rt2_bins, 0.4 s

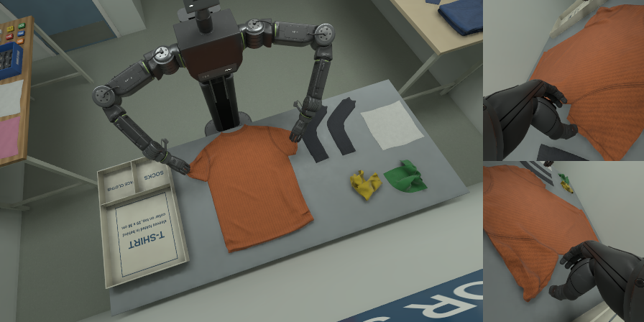R 446 -325 108, -1 0 -100, 64 77 -1, 42, tips 13 12 104, 18 67 105, 3 67 106, -11 67 102, -23 69 92. L 469 298 109, -1 0 -100, -64 77 1, 42, tips 13 -12 104, 18 -67 105, 4 -66 105, -10 -67 102, -23 -69 92. Base. Camera 925 -74 1187, -35 5 -93, 31 95 -7

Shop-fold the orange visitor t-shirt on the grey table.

0 128 130 111 129 127 177 120 128 128 128 128 128 128 128 128 128 128 128 128 128 128 128 127 131 111 128 128 80 124 128 128 128 128 128 128 128 128 128 128 128 128 128 128 128 128 128 128
